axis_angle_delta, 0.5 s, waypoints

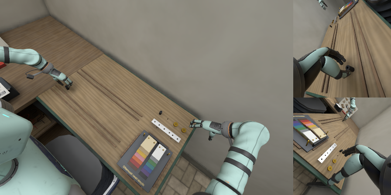R 554 -382 1026, 0 0 -100, 0 100 0, 81, tips 13 -10 103, 18 89 104, 3 90 105. L 345 376 902, 0 0 -100, -50 87 0, 27, tips 13 -19 104, 20 -59 105, 5 -59 106. Base. Camera 220 -240 1599, 47 24 -85, 61 -79 11

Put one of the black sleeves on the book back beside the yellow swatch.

right position: 0.0 0.0 0.0; thumb: 0.0 0.0 0.0; index: 0.0 0.0 0.0; middle: 0.0 0.0 0.0
left position: -0.1 0.0 -1.8; rotation: 0.49 -0.70 0.52 0.1; gripper: 1.9; thumb: 0.0 -0.4 0.0; index: 0.0 0.4 0.0; middle: 0.0 0.6 -0.1
base: 0.0 0.0 0.0
